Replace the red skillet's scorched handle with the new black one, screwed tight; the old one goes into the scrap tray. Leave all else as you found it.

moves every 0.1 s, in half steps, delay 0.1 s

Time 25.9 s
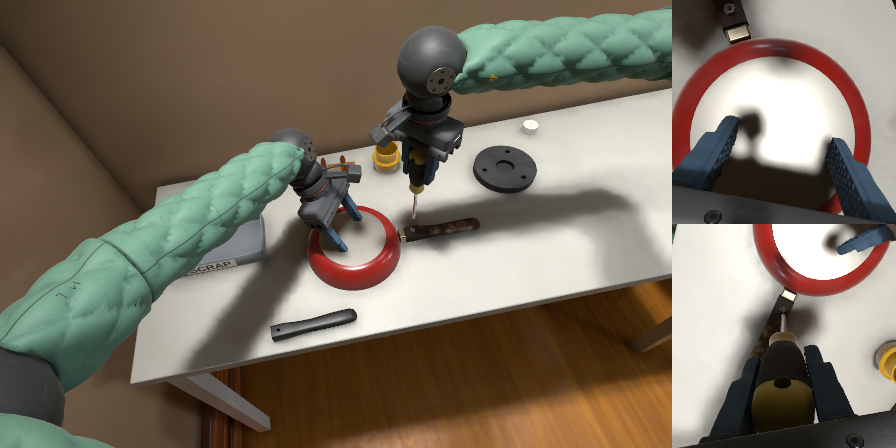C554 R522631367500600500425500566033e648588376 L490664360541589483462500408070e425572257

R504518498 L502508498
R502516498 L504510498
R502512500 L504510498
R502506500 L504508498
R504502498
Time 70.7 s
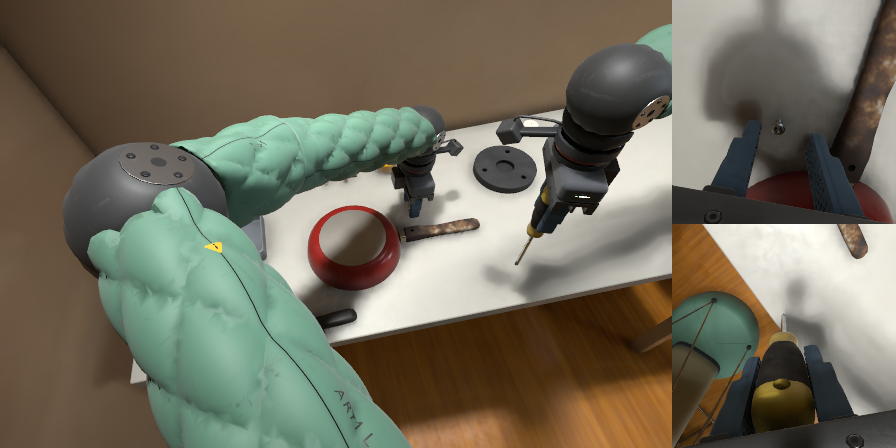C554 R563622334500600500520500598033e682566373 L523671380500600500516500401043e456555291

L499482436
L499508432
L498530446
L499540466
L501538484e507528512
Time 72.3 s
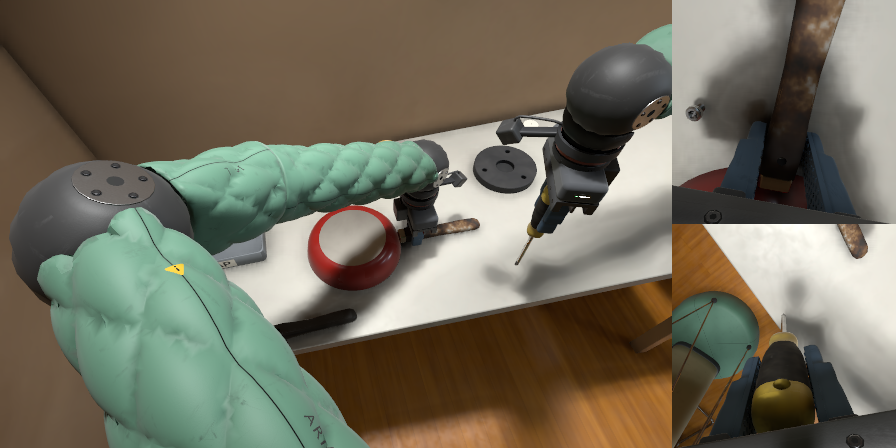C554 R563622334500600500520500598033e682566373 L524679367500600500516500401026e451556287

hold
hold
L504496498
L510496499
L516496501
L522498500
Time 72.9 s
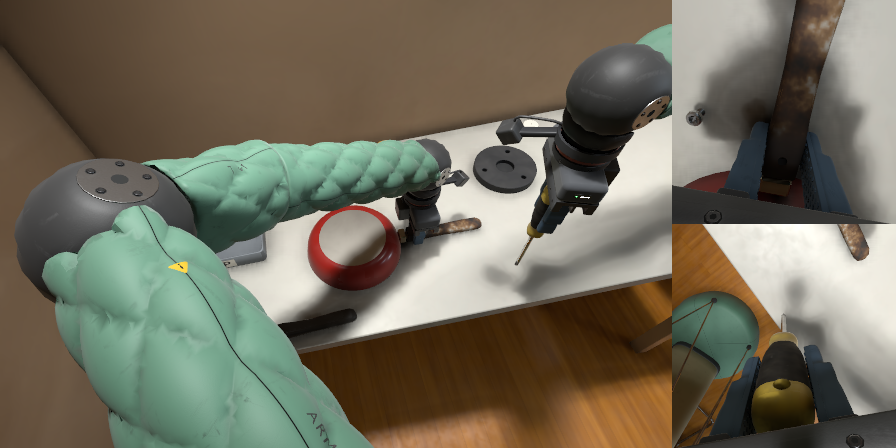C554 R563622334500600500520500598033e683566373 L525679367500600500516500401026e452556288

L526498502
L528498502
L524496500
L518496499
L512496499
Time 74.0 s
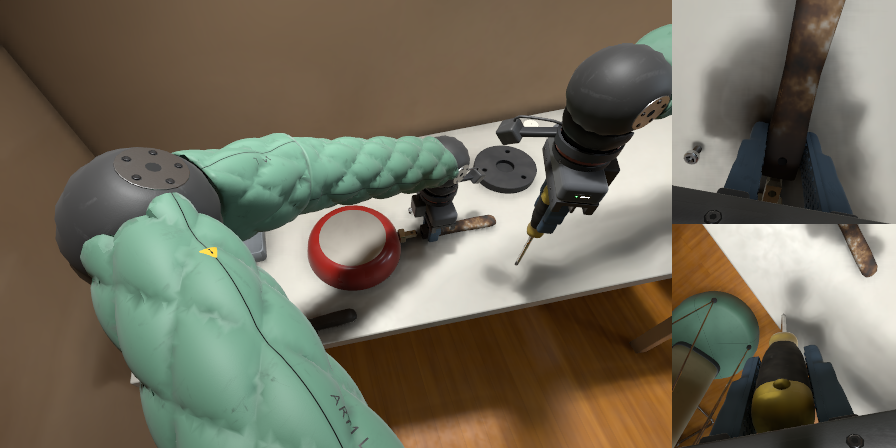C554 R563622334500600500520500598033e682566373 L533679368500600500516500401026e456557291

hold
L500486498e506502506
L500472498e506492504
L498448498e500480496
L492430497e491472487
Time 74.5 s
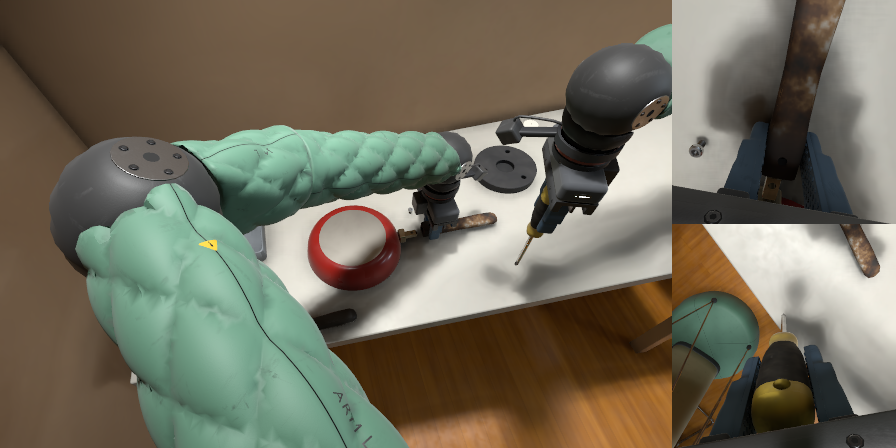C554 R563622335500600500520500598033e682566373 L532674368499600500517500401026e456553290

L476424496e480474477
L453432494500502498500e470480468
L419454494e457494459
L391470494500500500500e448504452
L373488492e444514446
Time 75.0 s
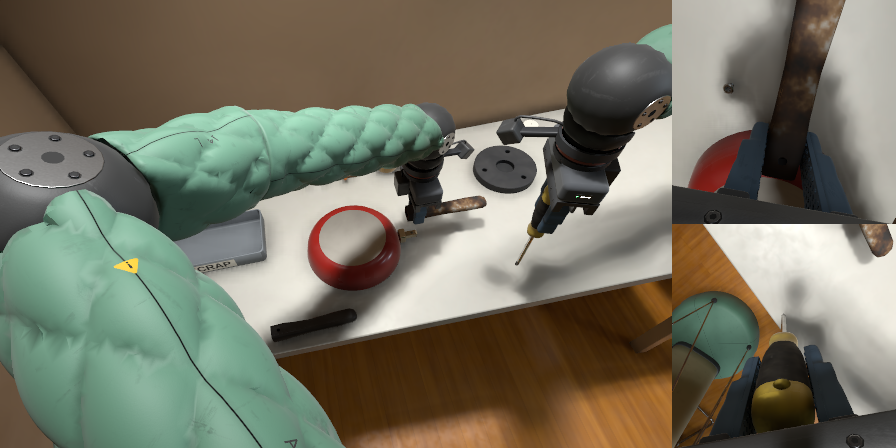C554 R563622334500600500520500598033e682566373 L517660367500600500516500401026e446546279

L365496492e446518446
L365498492e450522448
L363496492e452520445
L363496492e456526449
L367496492500498500500e462526455
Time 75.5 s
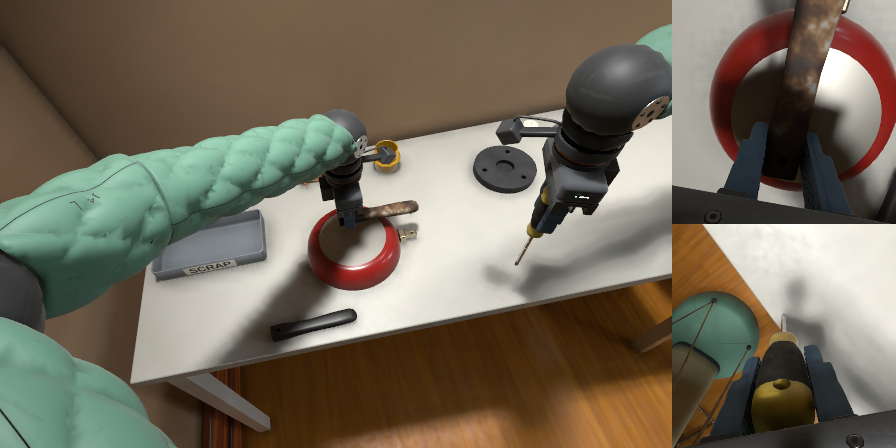C554 R563622334500600500520500598033e683566373 L482660366500600500516500401026e432548263

L365498492e467526458
L365498492e471526462
L363496492e475528468
L367496492e480528473
L365494492e484526479
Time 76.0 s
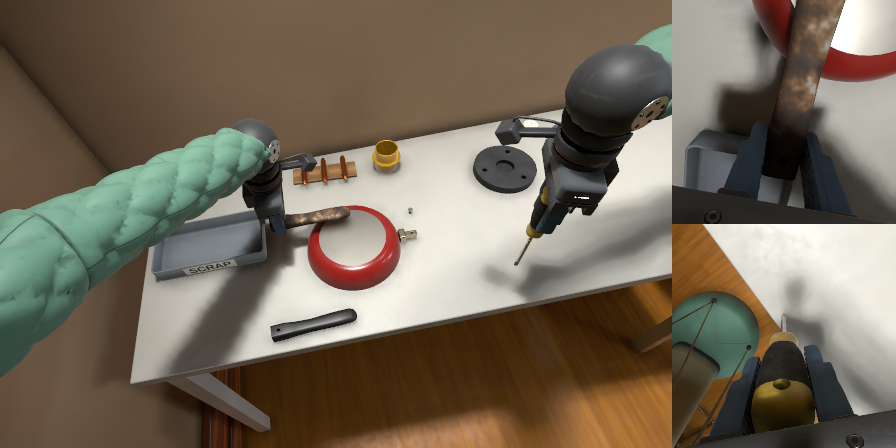C554 R563622334500600500520500598033e683566373 L447660364500600500517500401026e423552250

L369496492e487532485
L367496492e489536489
L369496494e496532500
L369500494e501532508
L379506495e503542516
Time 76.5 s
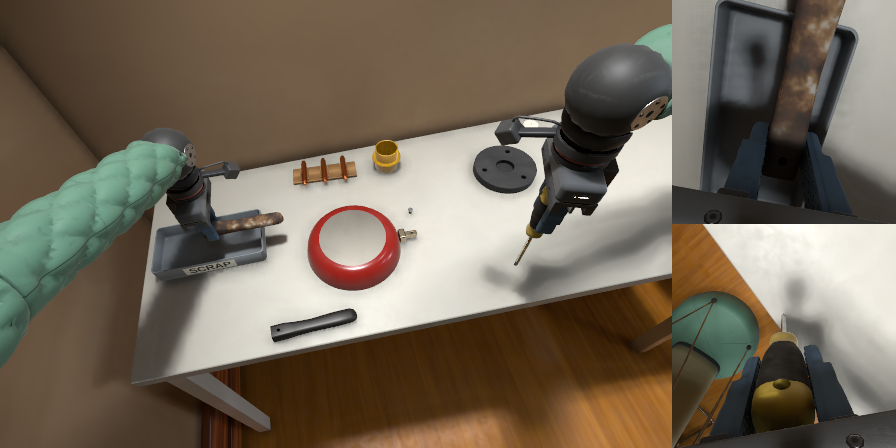C554 R563622334500600500520500598033e683566373 L412660363501600500517500401026e419557244

L403520495502498502500e506544524
L431538495
L462552497
L486562499
L500554500
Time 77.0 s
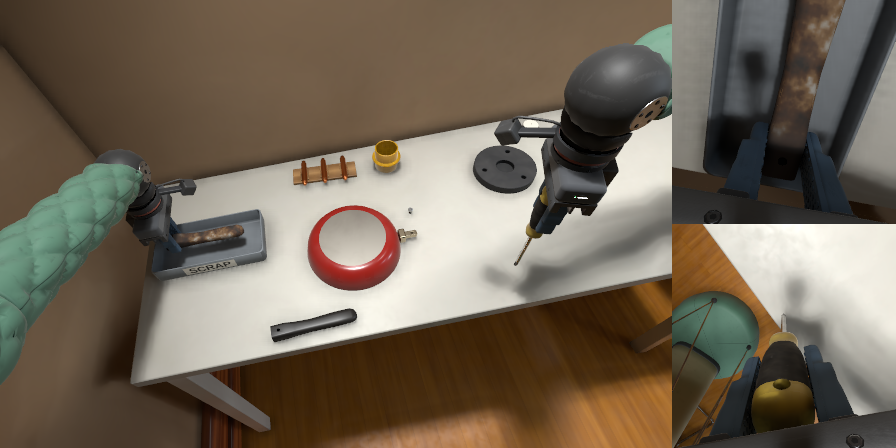C554 R563622334500600500520500598033e683566373 L395671362500600501518501402026e419567245

L502540498e515538537
L504520498500500500500
L504508498
hold
hold
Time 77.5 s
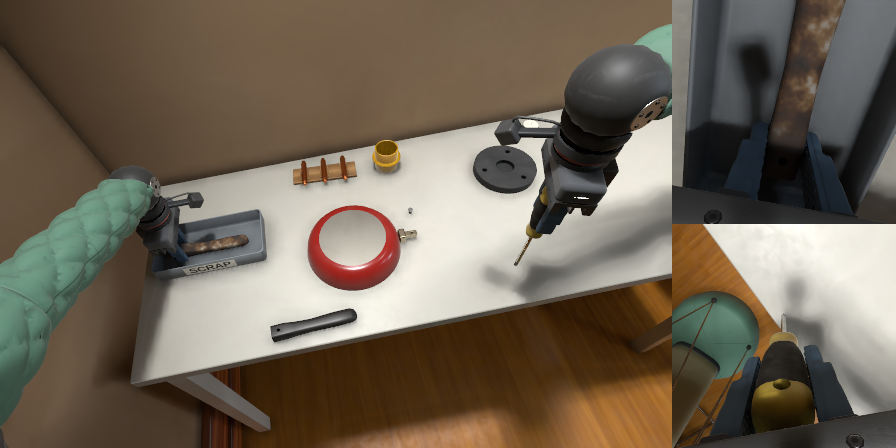C554 R563622334500600500520500598033e683566373 L395678362501600501518501402026e420570247

hold
hold
L502498500500500502519
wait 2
L502496498
L504492498
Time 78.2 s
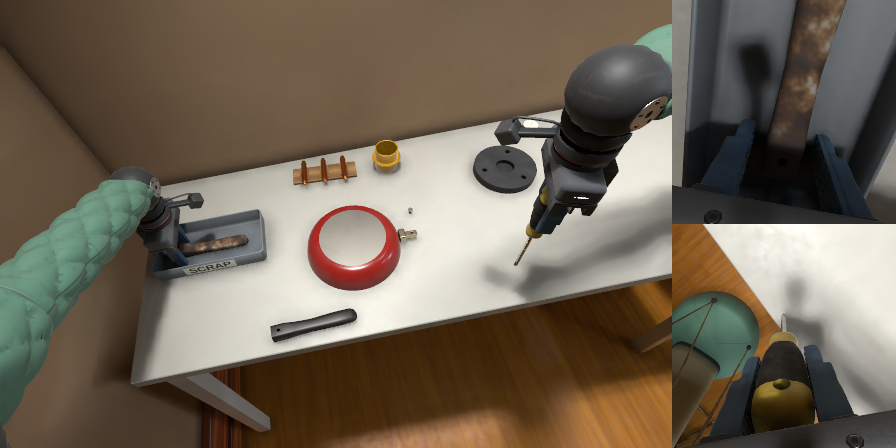C554 R563622334500600500520500598033e683566373 L395678362500600501518501402045e420570247

L504482498
L504470498
L504450496
L509434491e503480508
L527432480
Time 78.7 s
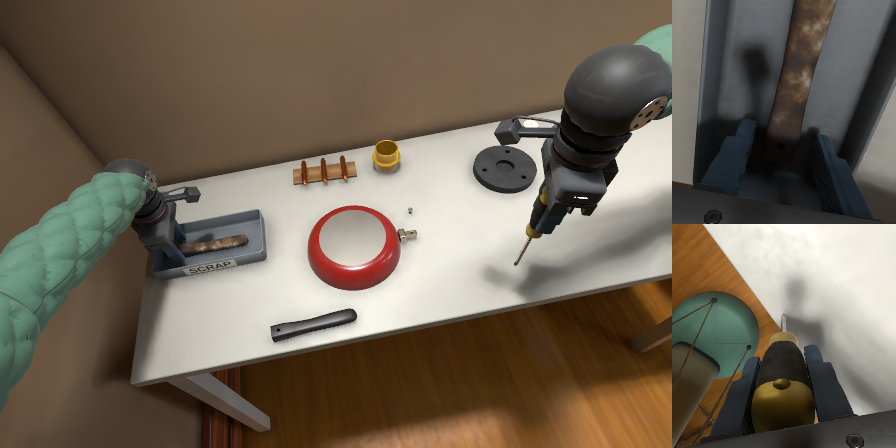C554 R563622334500600500520500598033e683566373 L396670361500600501518501402045e419565244

L549440464
L572460442498498500500
L591478429e480498445
L602492420500498500500
L606498418500496498500
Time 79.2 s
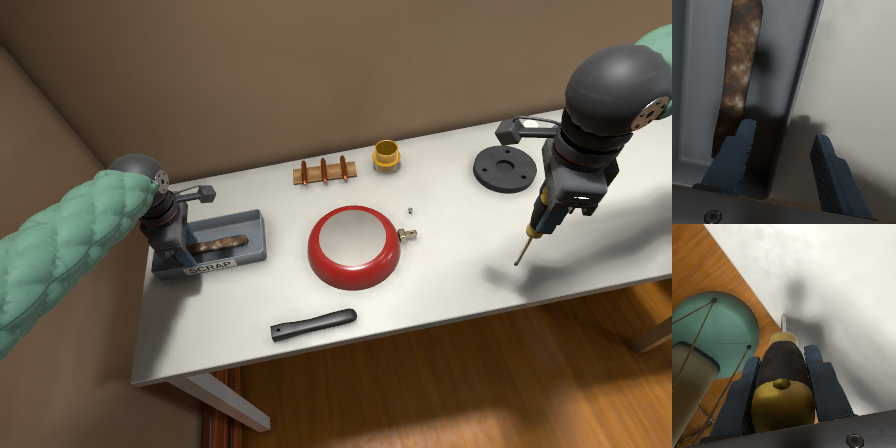C554 R563622334500600500520500598033e683566373 L414661347499600501519501402045e413559228

L610500413e486496453
L612502411e489496459
L612500413500498500500e491498463
L610500415e494500470
L598502422498498498500e494518476
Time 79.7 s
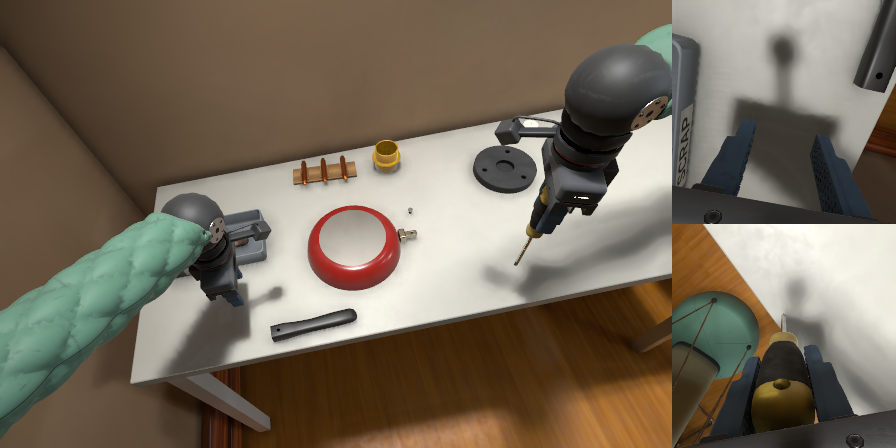C554 R563622334500600500520500598033e683566373 L442662325499600501521501402045e409556212

L585500433498498498500e492530477
L562502451e495528488
L542498469e498514500
L521498486
L510498495500498500500
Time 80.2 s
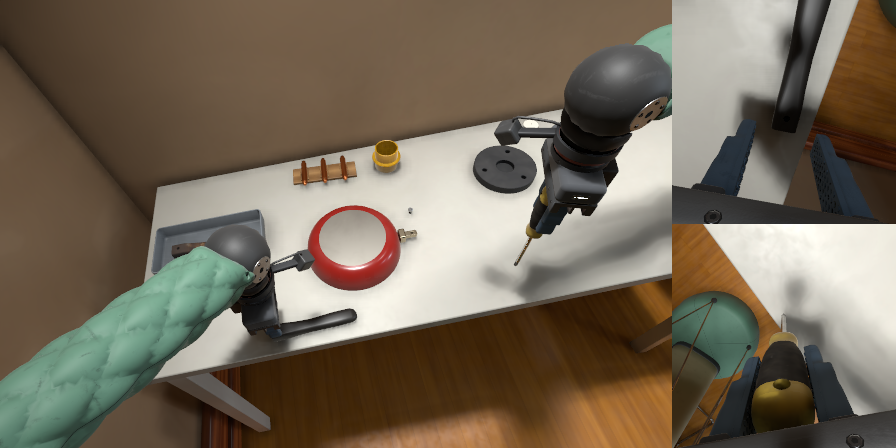C554 R563622334500600500520500598033e683566373 L455662314500600500522501402045e408560206

L504498498
hold
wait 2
L504496500
L506496502
L506496502
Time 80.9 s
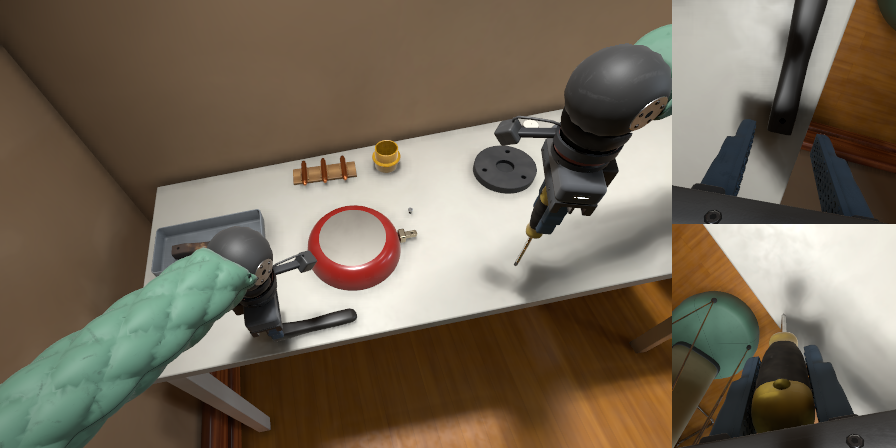C554 R563622334500600500520500598033e683566373 L456662314500600501523501403045e408560207

hold
hold
L502504498
L502516498498500500500
L502534498
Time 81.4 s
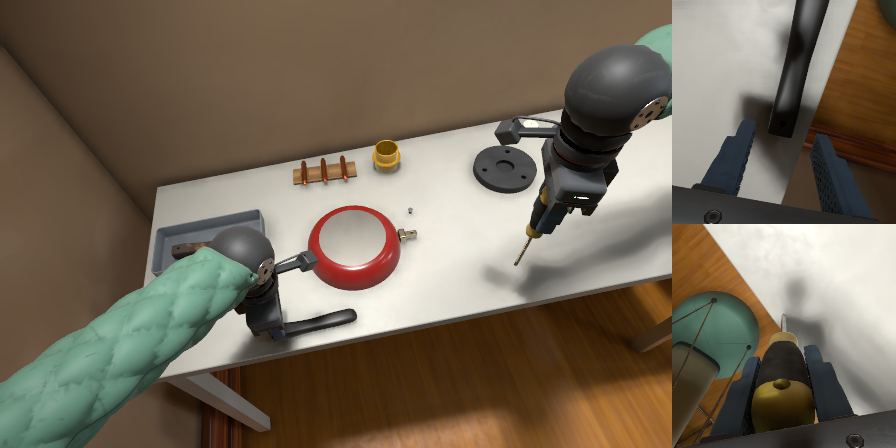C554 R563622334500600500520500598033e683566373 L456664314500600500523500403045e408561207

L502548500
L502554498
L502552498e504522530
L502538498e504516526
L502524498500502500500e504510524
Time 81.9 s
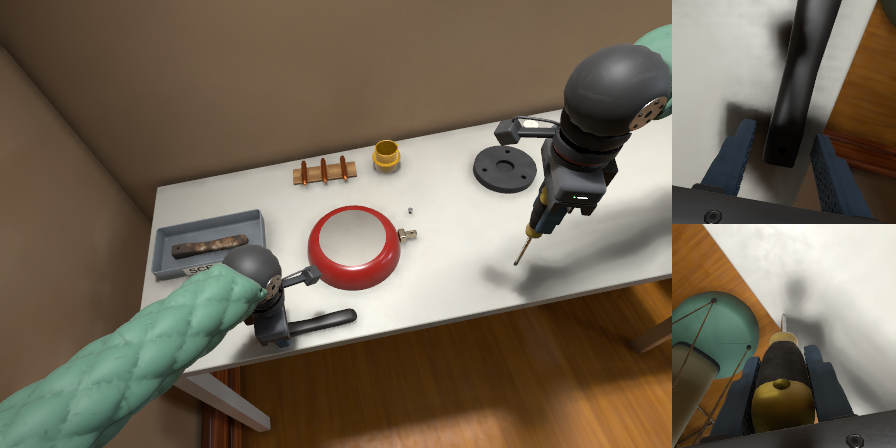C554 R563622334500600500520500598033e683566373 L456677314500600499523499403045e408566211

Le503510518
hold
L502498498
L502496500
L502498500500500500460
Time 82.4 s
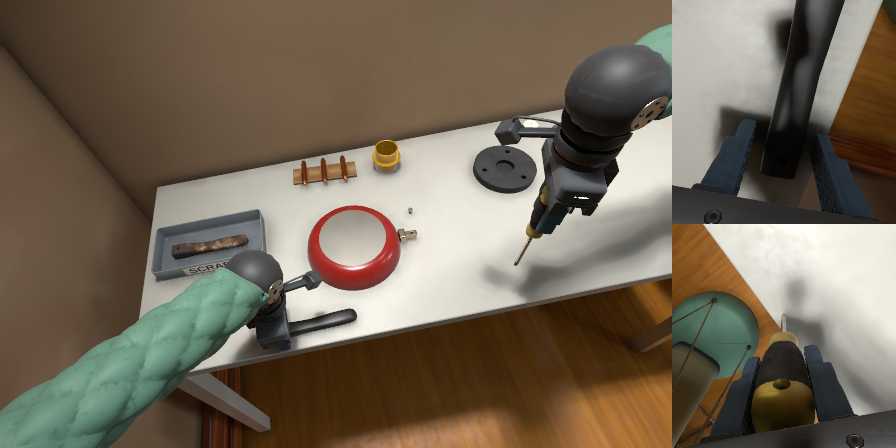C554 R563622334500600500520500598033e683566373 L456679314500600499522499402045e408567212

L502496500500500500460
L502496498500500500460
L504496498500500500469
hold
hold
L502494500
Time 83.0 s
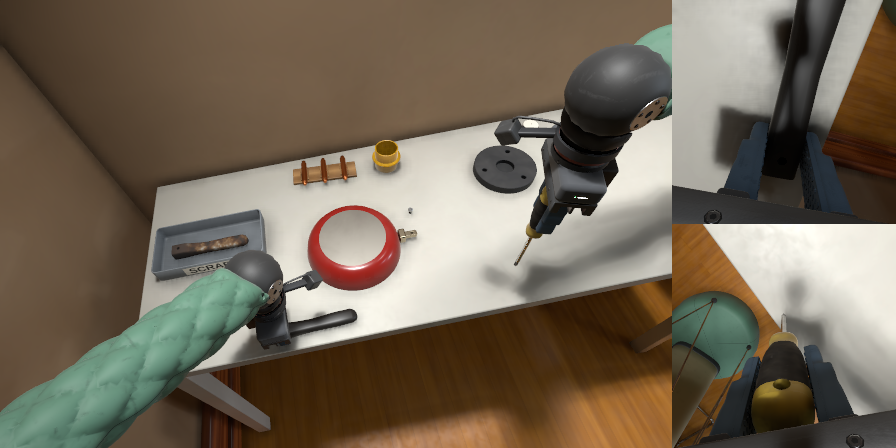C554 R563622334500600500520500598033e683566373 L456679314500600499522499402026e408567212

L502486500502500502500
L502472500
L504450500502498500500
L508432501e502476502
L519428511e505470516
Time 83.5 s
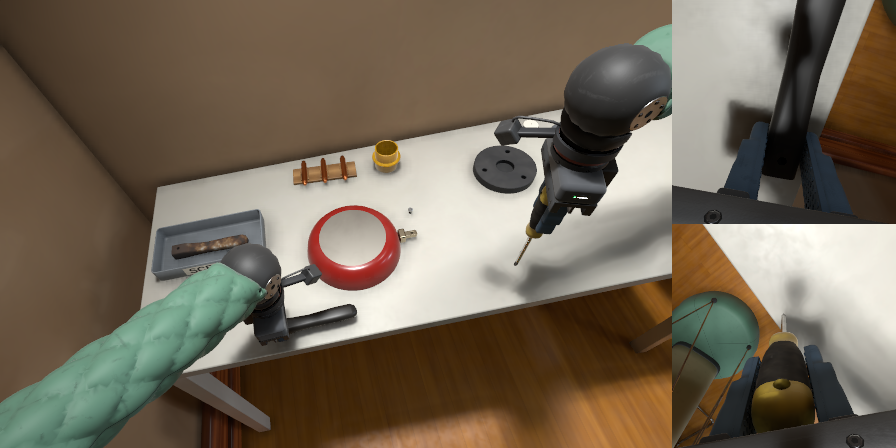C554 R563622334500600500520500598033e683566373 L456670315500600501523501403026e408563209

L538432525
L563452543
L585470558498502500500e524484599
L601488567e533492622
L612494574500504500500e540496627
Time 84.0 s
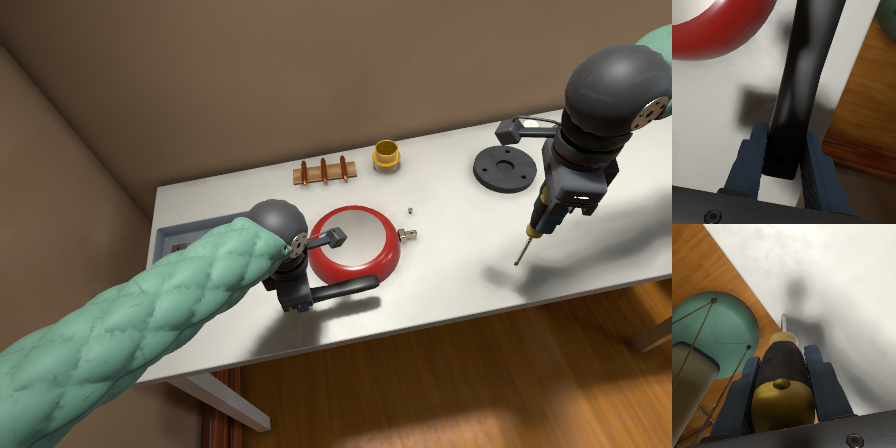C554 R563622334500600500520500598033e683566373 L473660327500600500522500402026e412557226

L614496576e550502633
L612496574502504500500e556504628
L612494574e562506626
L610496574502504498500e565510619
L610496572e569512613
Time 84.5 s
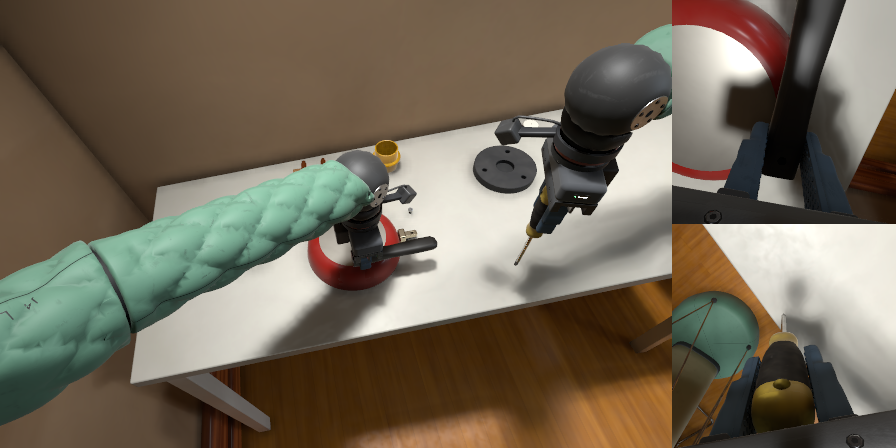C554 R563622334500600500520500598033e682566373 L501660347500600500519500402026e426556256

L608498572500504500500e575518611
L606498572e578520606
L599504567502502500500e578524596
L580518554502502498500e566532577
L559536540e555544562
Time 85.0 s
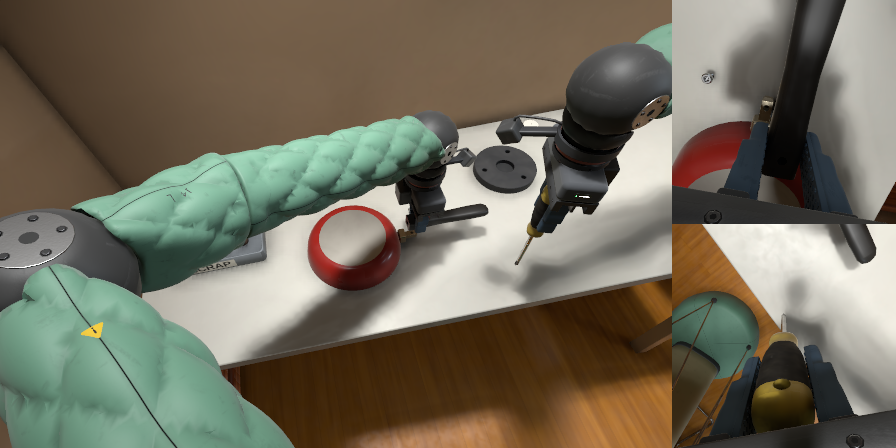C554 R563622335500600500520500598033e683566373 L527662365500600500517500401026e445559281

L534554522e539546543
L515562507e526548528
L502558500
L502544498
L500524498
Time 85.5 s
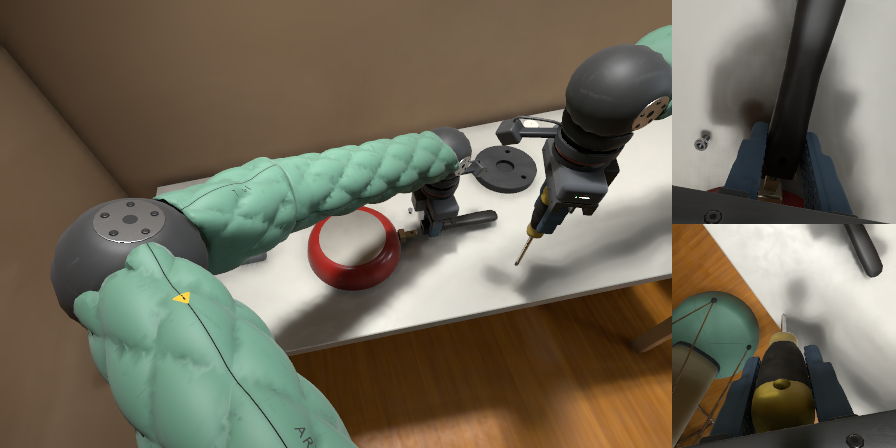C554 R563622334500600500520500598033e682566373 L532676368500600500516500401026e450568287

L500512496
hold
hold
L498498498
hold
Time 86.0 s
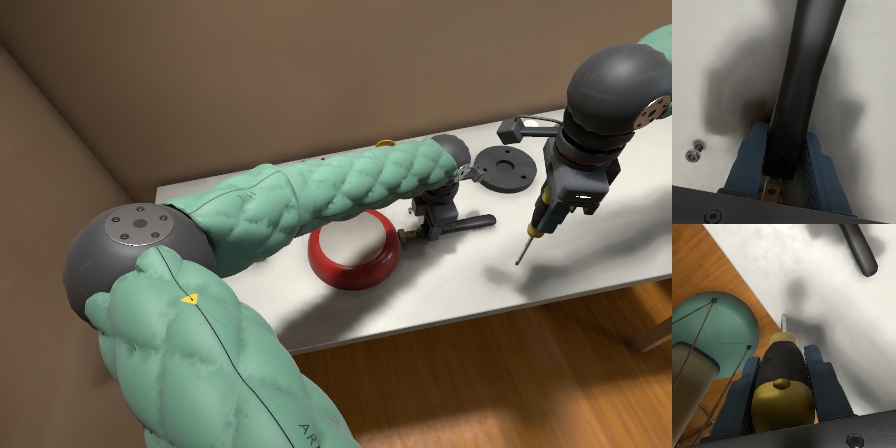C554 R563622334500600500520500598033e682566373 L533678368500600500516500401026e450570287

hold
hold
L500496496
L498496494
hold
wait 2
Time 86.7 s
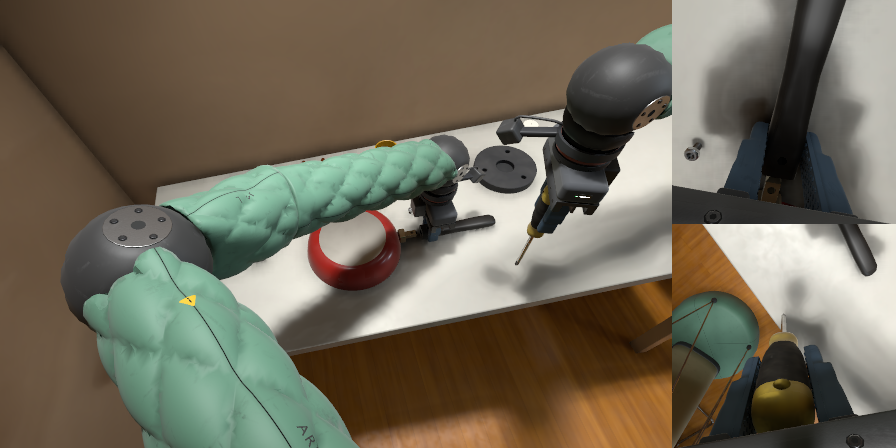C554 R563622334500600500520500598033e682566373 L532678368500600500516500401026e450570287

hold
L498498498
L494496498
L490496497
L486496495
L484498495500500502500
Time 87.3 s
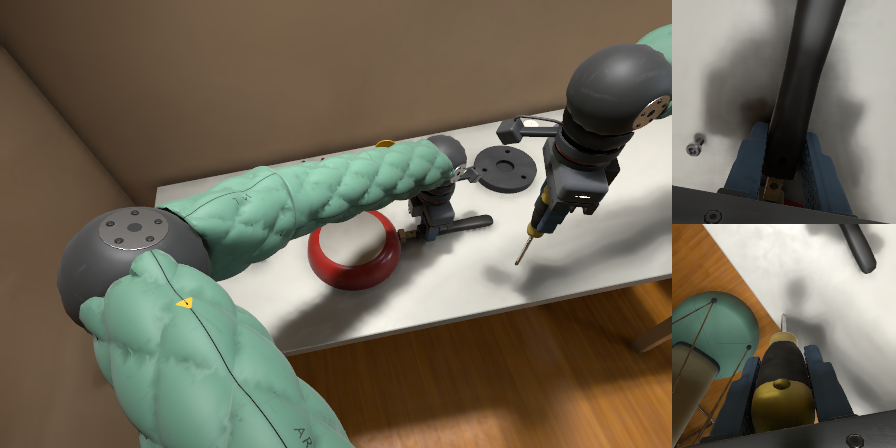C554 R563622334500600500520500598033e682566373 L530678368500600500516500401026e449570286

L482496495
L480496496
L477496494
L477496494
L480496496
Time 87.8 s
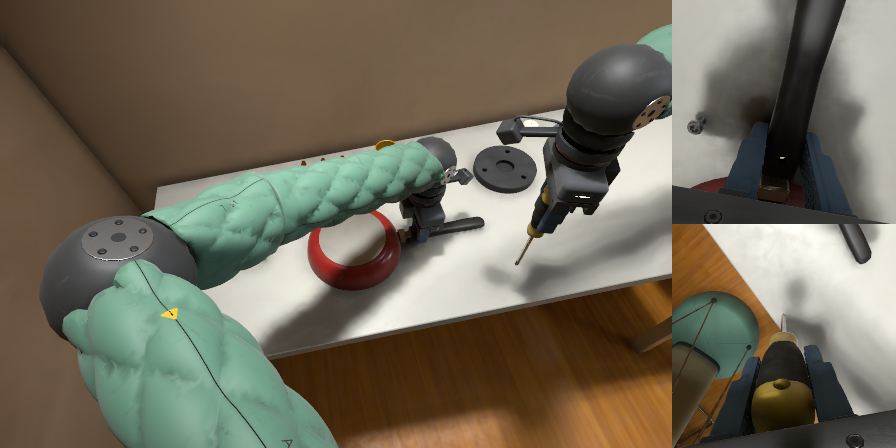C554 R563622334500600500520500598033e682566373 L525678367499600500516500401026e446570283

L484498495
L488496497
L492496497
hold
hold
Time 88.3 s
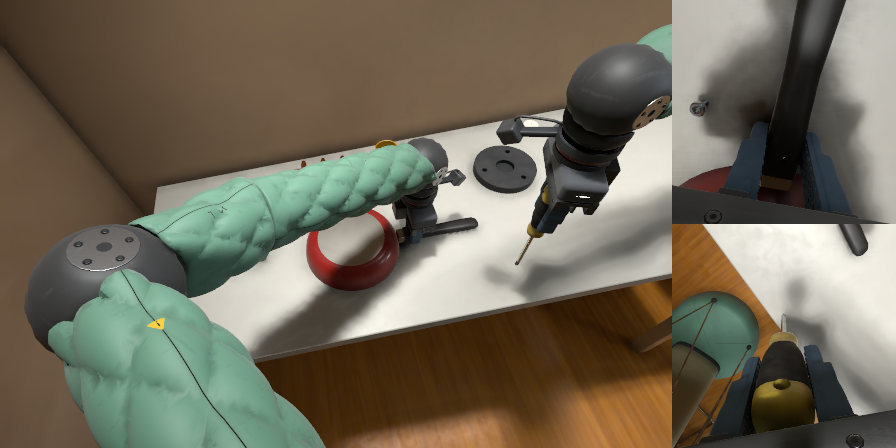C554 R563622334500600500520500598033e683566373 L523678367499600500516500401026e445570282

hold
L498498496502500500519
hold
L498498496500500500500
hold
L502492498
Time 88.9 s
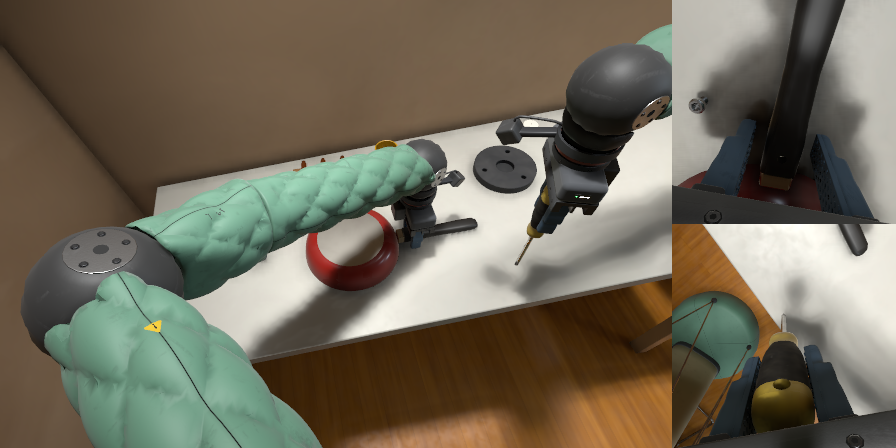C554 R563622334500600500520500598033e682566373 L522678367500600500516500401045e444570282

L502482498e506494506
L502466502
L501452508
L502446526500502500500
L502456548
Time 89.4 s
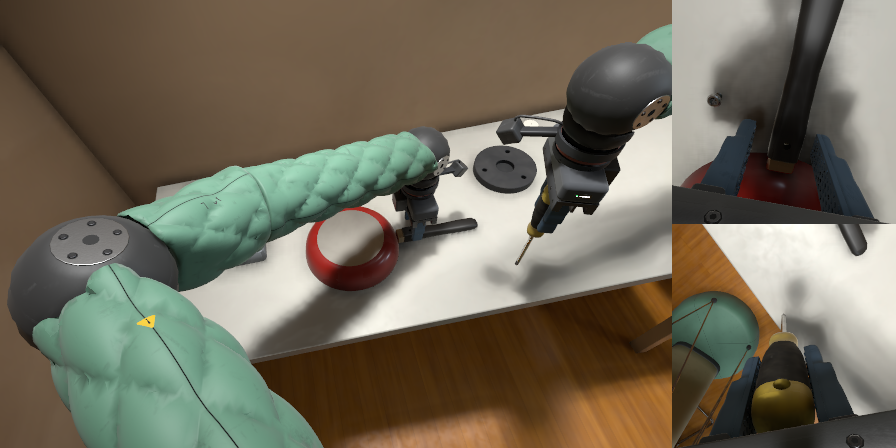C554 R563622334500600500520500598033e683567372 L523670369499600500516500401045e445565282

L505478562500500500489e537510537
L505508562e541524541
L502530548500500500483e539536539
L500544524
L499536508
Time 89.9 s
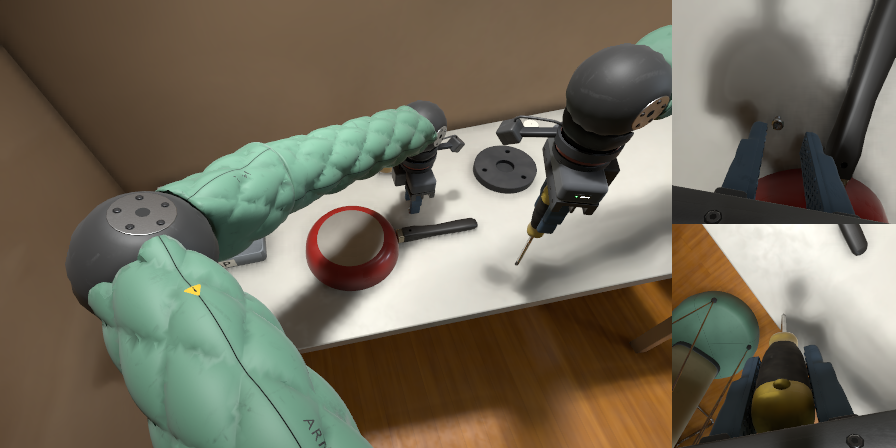C554 R563622335500600500520500598033e682566373 L523673383500600499516499401028e452569289

L498530498502500500500
L500514496
L500504496
hold
hold
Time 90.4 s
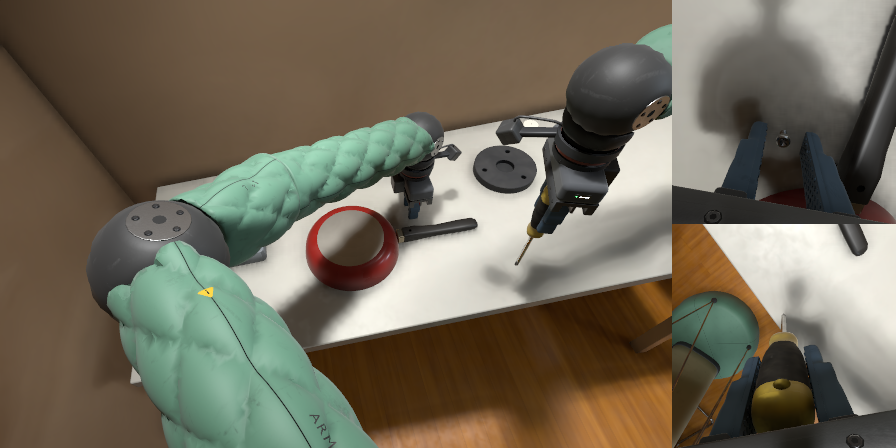C554 R563622334500600500520500598033e682566373 L523677383500600500516500401028e453572290

hold
L498496498500500500472
hold
hold
hold
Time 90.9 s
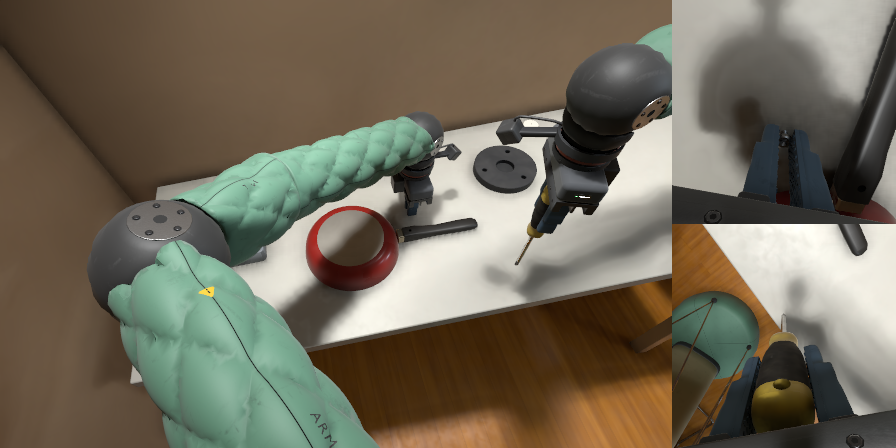C554 R563622334500600500520500598033e682566373 L523677383499600500516500401009e453572290

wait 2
L500494496
L500486496
L500472496
L499460492e500486498
L496454480e493480492
L495458464e485484485
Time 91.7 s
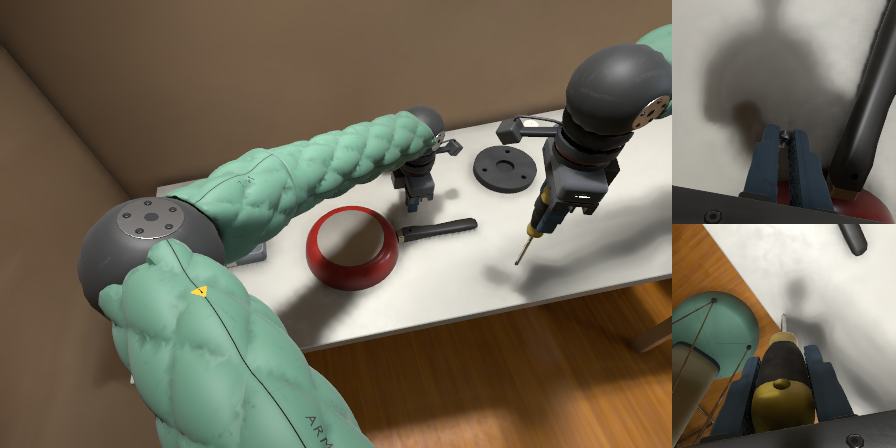C554 R563622334500600500520500598033e682567373 L523672382499600500516500401009e451567288

L492466448e476488478
L491486434500500498500e470496470
L491500438
L492508452
L496510470
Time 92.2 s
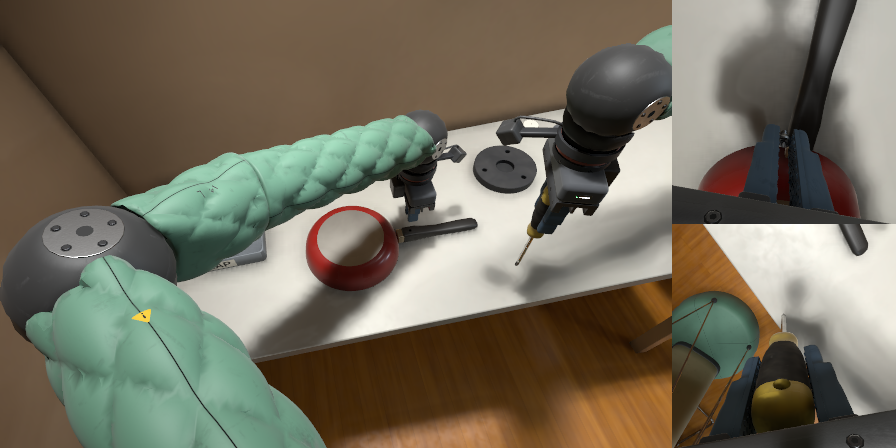C554 R563622334500600500520500598033e683567373 L522667369500600501516501401009e444564280

L499510484
hold
L500500498
hold
hold
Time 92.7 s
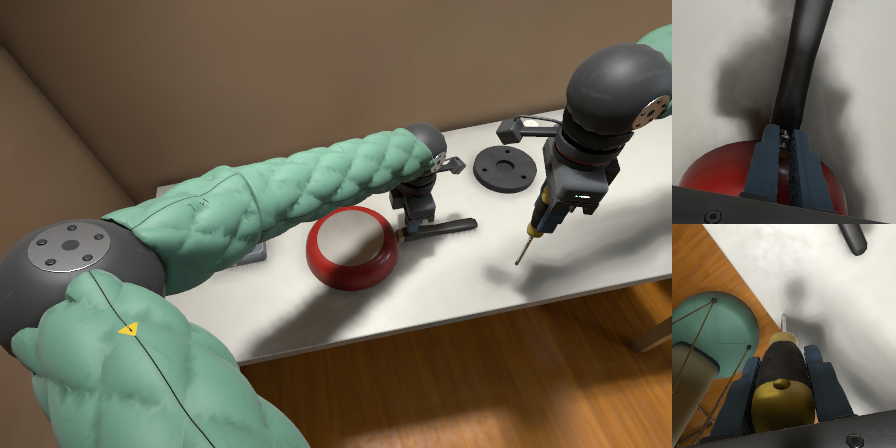C554 R563622334500600500520500598033e683567373 L521670367500600500516500401009e443565280

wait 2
L500498496
hold
L500500496
L500500498
L500502498
L500502498
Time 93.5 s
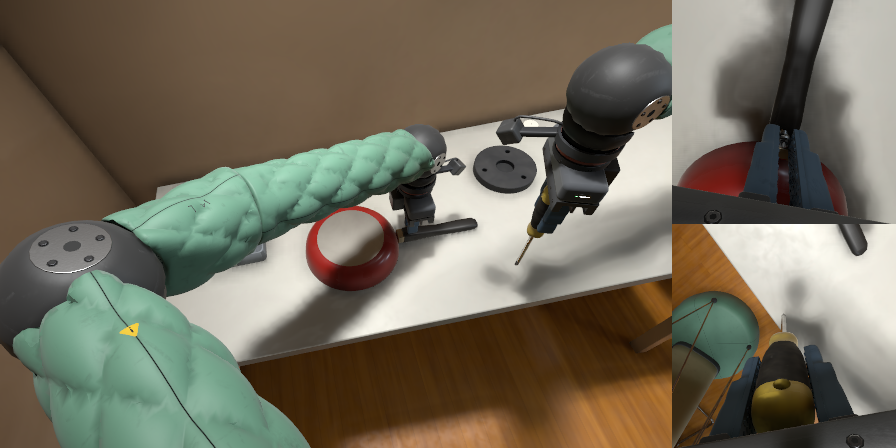C554 R563622334500600500520500598033e683567373 L521670367500600500516500401009e443565280

L500504496
L500506496
L500508496
L500506498
hold
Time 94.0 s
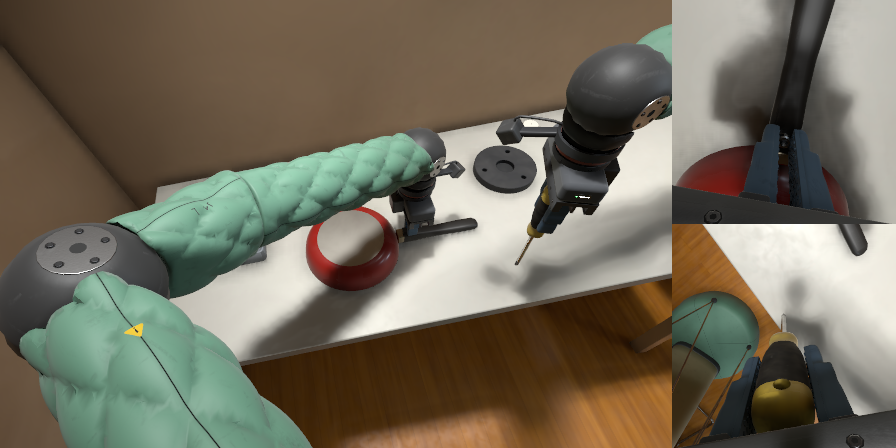C554 R563622334500600500520500598033e683567373 L521672366500600500516500401009e443566280

hold
hold
L500500498500500500518
hold
hold
hold
